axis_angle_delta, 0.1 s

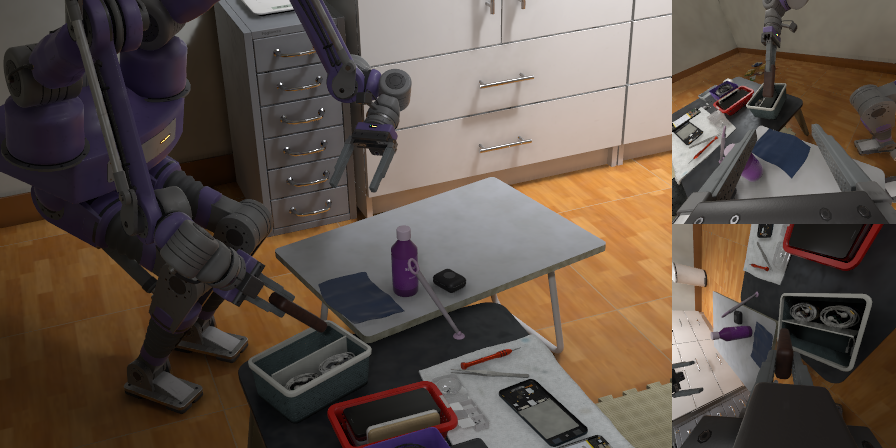R 473 -276 150, 27 61 -74, -30 -68 -67, 21. L 441 79 208, 0 -87 -50, -100 5 -9, 80. Camera 1264 -1478 1095, -43 76 -48, 89 46 -7

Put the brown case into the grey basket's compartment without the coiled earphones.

right position: 0.1 0.1 -0.6; rotation: 0.97 -0.22 0.11 0.1; gripper: 1.3
left position: 0.0 0.0 0.0
